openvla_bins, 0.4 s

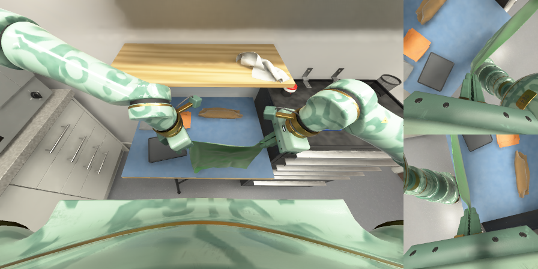R 203 30 436, -25 41 88, 0 -91 42, 2. L -46 29 436, 24 41 88, 45 76 -48, 2. Base. Head 0 58. Camera 1486, 0 -53 -85

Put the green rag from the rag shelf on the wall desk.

128 134 132 126 128 128 1 128 134 132 125 128 128 0 128 128 128 128 128
